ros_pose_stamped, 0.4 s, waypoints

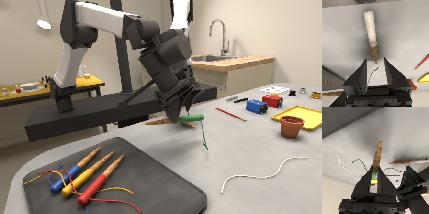R 472 -5 97, 6 49 -87, -98 17 3, 15. L 335 109 54, 29 4 -96, -12 99 1, 48. Camera 899 -231 312, -86 38 -34, 43 90 -6
right_pose: {position: {x: 0.4722, y: -0.0052, z: 0.0967}, orientation: {x: -0.618, y: 0.743, z: 0.176, w: 0.185}}
right_gripper: {position: 0.0146}
left_pose: {position: {x: 0.3347, y: 0.1085, z: 0.0540}, orientation: {x: -0.061, y: 0.987, z: 0.013, w: 0.147}}
left_gripper: {position: 0.0477}

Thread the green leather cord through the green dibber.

right_pose: {position: {x: 0.4719, y: -0.0285, z: 0.0966}, orientation: {x: -0.518, y: 0.829, z: 0.138, w: 0.158}}
right_gripper: {position: 0.0045}
left_gripper: {position: 0.0475}
